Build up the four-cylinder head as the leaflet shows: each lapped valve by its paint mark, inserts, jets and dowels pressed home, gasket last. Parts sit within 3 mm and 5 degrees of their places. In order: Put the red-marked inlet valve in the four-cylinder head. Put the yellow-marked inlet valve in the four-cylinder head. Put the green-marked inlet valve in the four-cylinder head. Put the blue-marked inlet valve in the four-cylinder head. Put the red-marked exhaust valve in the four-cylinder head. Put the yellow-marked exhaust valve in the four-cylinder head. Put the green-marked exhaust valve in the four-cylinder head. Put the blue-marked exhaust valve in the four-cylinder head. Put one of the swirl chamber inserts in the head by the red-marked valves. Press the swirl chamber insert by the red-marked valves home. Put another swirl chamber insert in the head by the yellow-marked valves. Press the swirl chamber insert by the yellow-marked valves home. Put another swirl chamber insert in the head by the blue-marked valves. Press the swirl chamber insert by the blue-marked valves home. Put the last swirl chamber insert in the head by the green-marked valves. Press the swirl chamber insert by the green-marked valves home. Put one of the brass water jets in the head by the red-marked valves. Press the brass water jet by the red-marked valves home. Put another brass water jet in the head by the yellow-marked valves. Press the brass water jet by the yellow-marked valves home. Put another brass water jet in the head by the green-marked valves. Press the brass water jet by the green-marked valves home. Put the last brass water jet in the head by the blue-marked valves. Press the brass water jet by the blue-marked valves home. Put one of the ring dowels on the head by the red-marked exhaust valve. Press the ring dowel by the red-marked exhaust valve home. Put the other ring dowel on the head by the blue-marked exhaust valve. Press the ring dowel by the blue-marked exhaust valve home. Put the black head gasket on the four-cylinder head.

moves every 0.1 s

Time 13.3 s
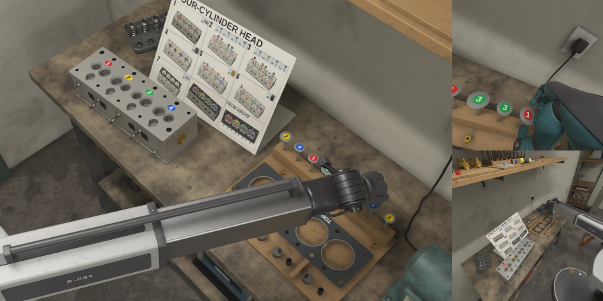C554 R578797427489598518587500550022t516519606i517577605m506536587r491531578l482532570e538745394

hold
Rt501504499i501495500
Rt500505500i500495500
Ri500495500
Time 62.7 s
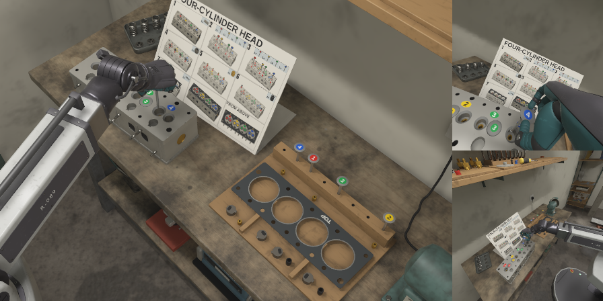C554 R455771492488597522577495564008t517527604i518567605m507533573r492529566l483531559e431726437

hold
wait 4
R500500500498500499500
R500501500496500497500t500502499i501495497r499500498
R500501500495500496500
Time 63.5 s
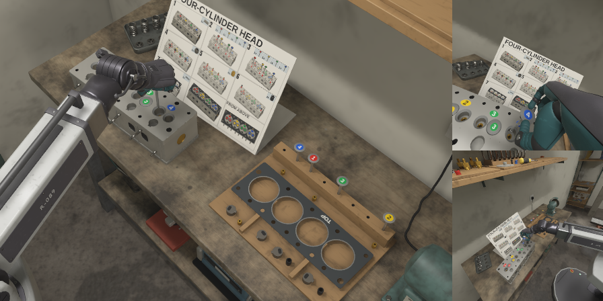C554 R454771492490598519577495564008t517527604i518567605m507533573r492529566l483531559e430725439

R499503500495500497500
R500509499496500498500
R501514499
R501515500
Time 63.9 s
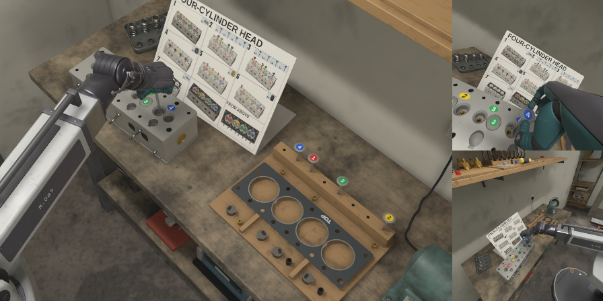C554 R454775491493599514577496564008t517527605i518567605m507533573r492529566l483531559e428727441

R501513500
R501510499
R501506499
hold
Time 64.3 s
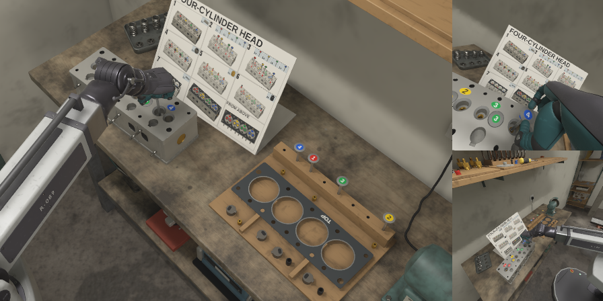C554 R454779491493599514577496564008t517527604i518567605m507533573r492529566l483531559e428731441

R502501500
hold
hold
R501508499
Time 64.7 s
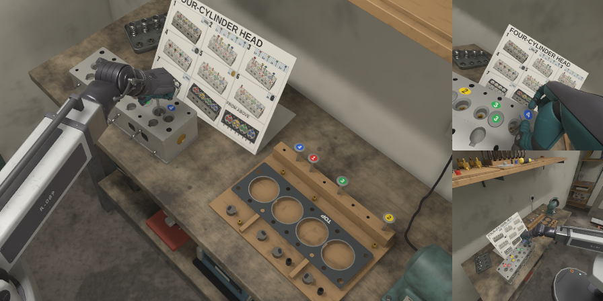C554 R454780492493599514577496564008t517527604i518567605m507533573r492529566l483531559e428731441

R501516499
R501523500
R502525500
R502524499
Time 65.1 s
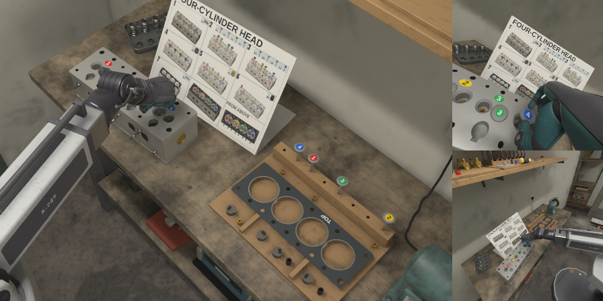C554 R454789492493599514577496564008t517527604i518567605m507533573r492529566l483531559e428739441

R501520499
R501513500t500501500i500496499m500500501r500500499
R501507500i500497499m500500503r500500501l501500503
Rm500500504r500500502l501500504
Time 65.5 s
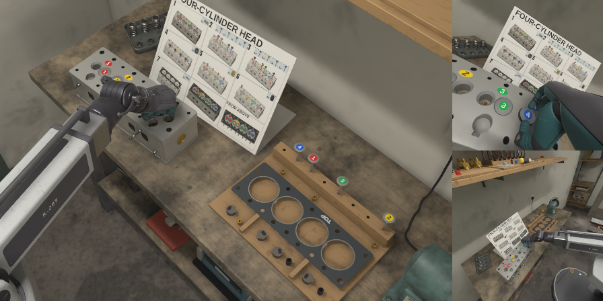C554 R454795491493599514577496564008t517527605i518567605m507533573r492529566l483531559e428744441

Rt500501499
Rm500501503r499500501
hold
R502500499l500500501
Rt500501500i500499500m500500499r500500499
R501501499t500499500i500501500m500499499l500500499
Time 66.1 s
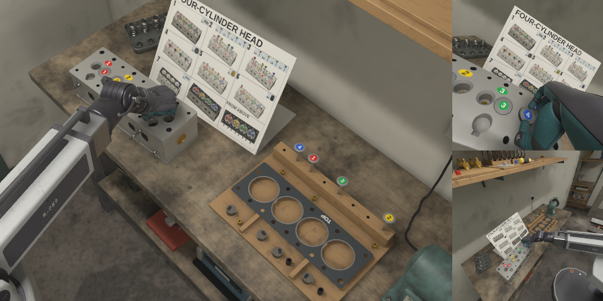C554 R454795491493599514577496564008t518527605i518567605m507533577r492529570l482530562e428744441

R501500500l501500500
R501499500t500498500i500501500
R501498499i500502500r501500500
R502497499t499496500i499505500m500501503r500501503l500500502
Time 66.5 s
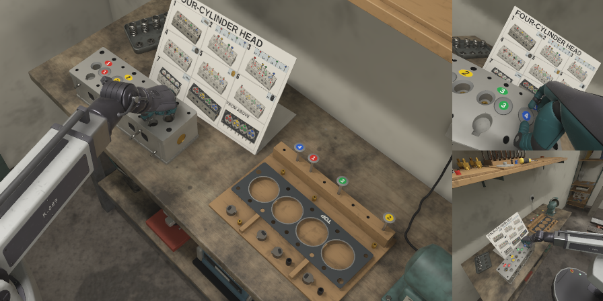C554 R454795491493599514577496564011t518525605i518569605m507533577r492529570l483530562e428744441

R505494498t499493501i499508500m500502507r500500505
R511490496t499495501m500503508r499500505l500500505
R523490491m500502506r499501505l500502507
R535492487m500502504
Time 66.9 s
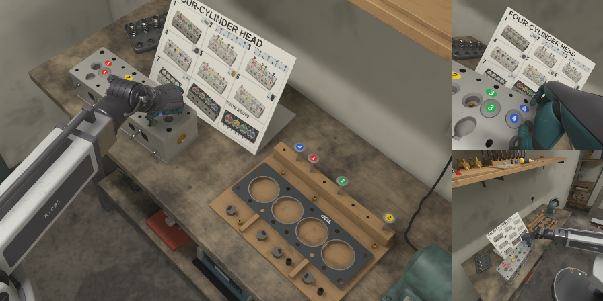C554 R461791489493599514577496564021t517520606i517576605m507535585r491530576l483531568e432741439

R544493484500500501500l500501503
R548494482r500501501l500501502
R550496480501500501500
R550498480
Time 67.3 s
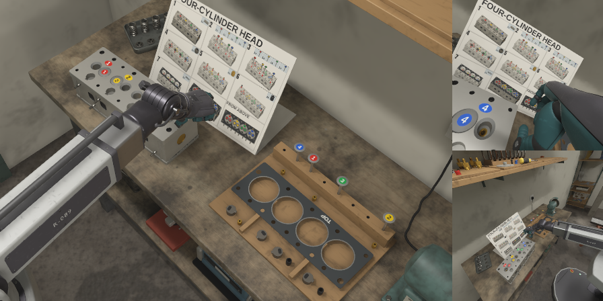C554 R481789481491598515576497564022t517520606i517576605m507536586r491532578l482532570e449739434

R550498481500500501500l500500501
R550498481l500500501
R550498481
R550499481500501501500
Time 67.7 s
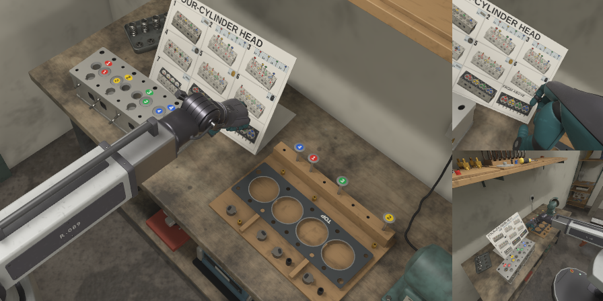C554 R502788473490598515576498565022t517520606i517576605m507536586r491532579l482532570e468738428

R550499480
R551500480
R550500480501500500500
R550500481501500501500
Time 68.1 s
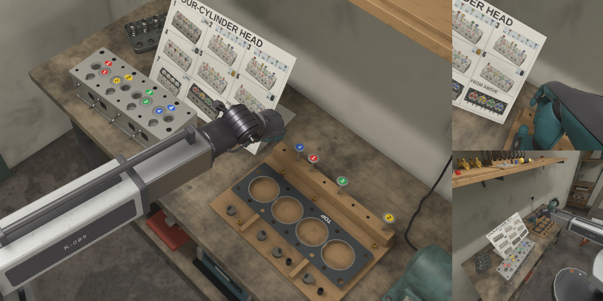C554 R523788465488598516576499564022t517520606i517576605m507536586r491532579l482532570e487738422

R550501481
R550502481
R549503480500500501500
R547504481
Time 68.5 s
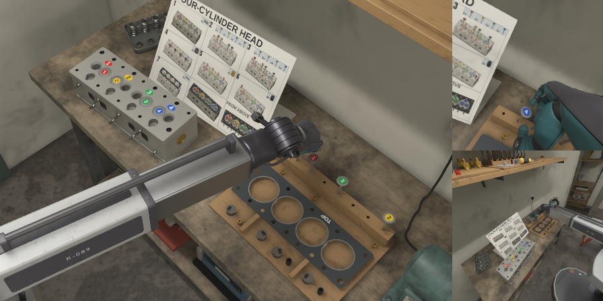C554 R544789457486598516576500565022t517520606i517576605m507536586r491532579l482532570e508739416

R539505485
R528506489
R516506493
R508505497500501500500
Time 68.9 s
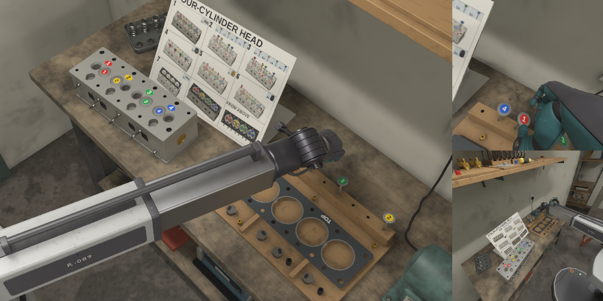C554 R554792453486598516576500565022t517520606i517576605m507536586r491532579l482532570e520741413

R503503499
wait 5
R500500500
hold
hold
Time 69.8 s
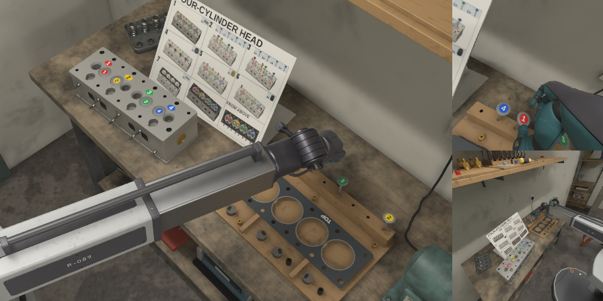C554 R555792453486598516577500564022t517520606i517576605m507536586r491532579l482532570e520742413

hold
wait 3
R499506499t500501500i500499500
R498512499t500504499i500496499m500499498r500499497l500500499
R499511500t500501500i500499500m499500500r500500499l500500501
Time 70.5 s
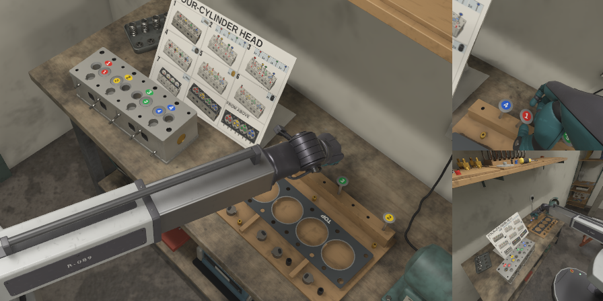C554 R554796453486598516577500564019t517522605i517574605m507536586r491531578l482532569e520744413

R501506500t500501500i500498500l500500501
R501503500i500500501
Rt500500499m500500501
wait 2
Rt500501499i500498499
Rt501505499i501494499
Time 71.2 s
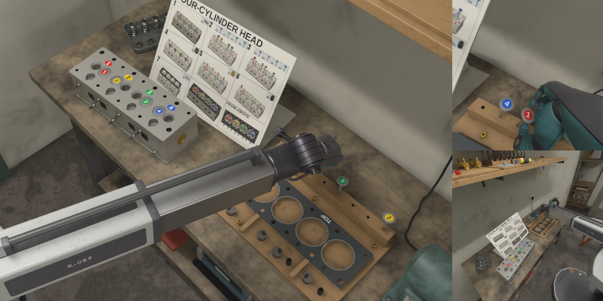C554 R554797453486598516577500564018t517522604i517574606m506536587r491532578l482532570e520745413

hold
Rt501504500i501495500
Ri500495500
Rt500502500i500495500
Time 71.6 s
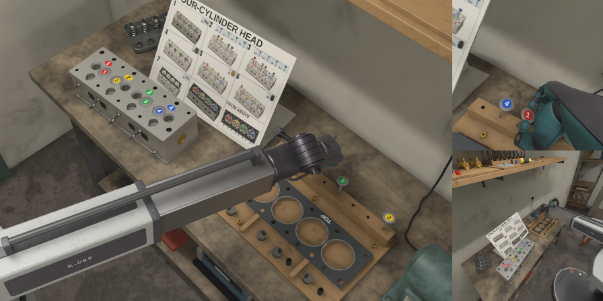C554 R554797453486598516577500564010t518527604i518568605m506536587r491532578l482532570e520745413

Rt500502500i500495499
Rt500500499i500499499m500500499r500499499l501500500
Rt500502499i501497498m500499496r500499496l501500497
Rm500498496l502499496
Rt500504499i501495499m500498496r500499496
